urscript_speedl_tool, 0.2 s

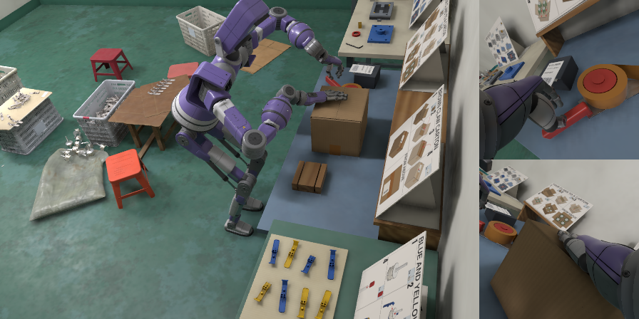R 218 1181 1559, 42 91 6, 90 -42 13, 29, tips 55 104 74, 27 144 96, 5 153 102, -18 145 97. L 315 1251 1919, 0 100 0, -94 0 -33, 22, tips 16 -33 122, 21 -67 124, 4 -73 125, -13 -75 122. Base. Camera 1326, -10 67 73, 99 14 0

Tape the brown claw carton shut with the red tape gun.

speedl(in_tool([0.000, 0.000, 0.000, 0.00, 0.00, 0.00]), a=5) # right
rq_move(184) # right
set_thumb([0.000, 0.000, 0.000]) # right
set_index([0.000, 0.000, 0.000]) # right
set_middle([-0.005, 0.000, -0.002]) # right
set_ring([0.000, 0.000, 0.000]) # right
speedl(in_tool([-0.005, -0.003, 0.002, -0.02, -0.02, -0.02]), a=5) # left
rq_move(150) # left
set_thumb([-0.002, 0.020, 0.001]) # left
set_index([-0.001, -0.014, -0.001]) # left
set_middle([0.000, 0.000, 0.000]) # left
set_ring([0.000, 0.000, 0.000]) # left
set_base([0.000, 0.000, 0.00])
